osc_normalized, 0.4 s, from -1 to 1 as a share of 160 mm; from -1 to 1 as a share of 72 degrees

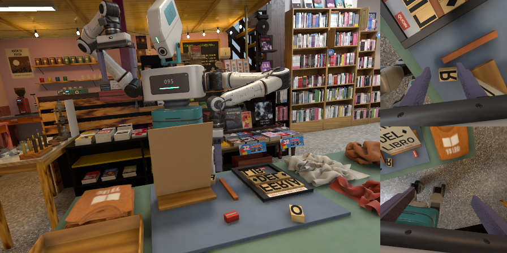R 338 -156 483, 0 0 -100, 0 -100 0, 128. L 341 242 87, 0 0 -100, 100 4 0, 59. Base. Camera 1127 298 423, -96 -20 -20, -19 98 -8

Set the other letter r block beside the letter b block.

[0.000, 0.000, 0.000, 0.000, 0.000, 0.000, -1.00, 0.058, -0.195, -0.056, 0.005, -0.003, -0.045, 0.08, 0.000, 0.000, 0.000]
